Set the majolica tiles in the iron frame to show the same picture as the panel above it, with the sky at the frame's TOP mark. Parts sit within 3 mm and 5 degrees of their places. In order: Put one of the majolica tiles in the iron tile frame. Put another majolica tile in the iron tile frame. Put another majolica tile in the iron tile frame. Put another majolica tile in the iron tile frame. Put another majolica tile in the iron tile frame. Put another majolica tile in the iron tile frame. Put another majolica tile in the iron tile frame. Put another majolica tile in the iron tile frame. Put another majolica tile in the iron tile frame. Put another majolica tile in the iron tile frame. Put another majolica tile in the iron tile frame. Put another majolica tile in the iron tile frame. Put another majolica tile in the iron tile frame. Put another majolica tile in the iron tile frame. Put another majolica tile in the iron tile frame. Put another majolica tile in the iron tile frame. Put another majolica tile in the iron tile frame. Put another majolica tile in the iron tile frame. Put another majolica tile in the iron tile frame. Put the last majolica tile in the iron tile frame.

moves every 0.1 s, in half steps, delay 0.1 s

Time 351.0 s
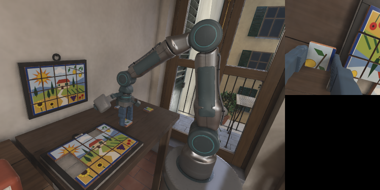C520 R482606419497600497447496416054e557488392

R443494479502562500500
R444494483502568500500
R446496484500570500500
R448496484500570500500
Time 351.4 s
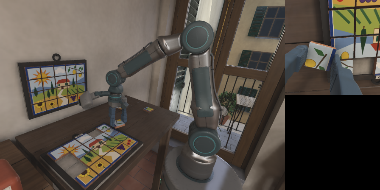C520 R470605415498600499417497445054e549490392

R450496485502568498500
R452494485502568498500
R453496487502568498500
R457498486500570498500
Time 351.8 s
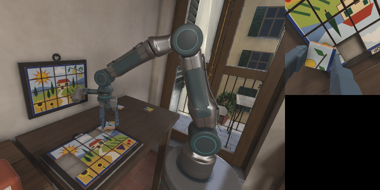C520 R459604412499600501400499491054e540493392

R457498486500568498500
R458498484500560500500
R460500481500548500500
R472504483500532500500
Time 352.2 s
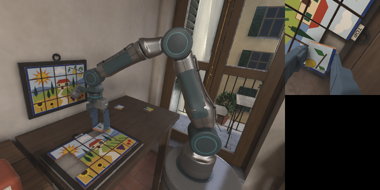C520 R450604409501600500407501538054e532497392

R484504491500520500500
R495502495
R500498498498504500500
R502498500
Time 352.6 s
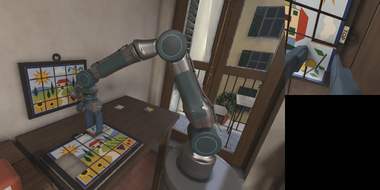C520 R445606407501600500415501553054e528499392

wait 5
R502496502
hold
hold
hold
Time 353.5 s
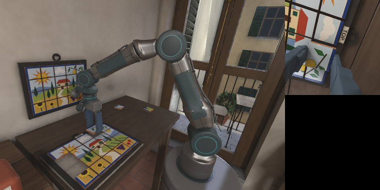C520 R445606407501600500415501553054e528499392

R502508500
R502518500
R504520501
R504514501
R502508502
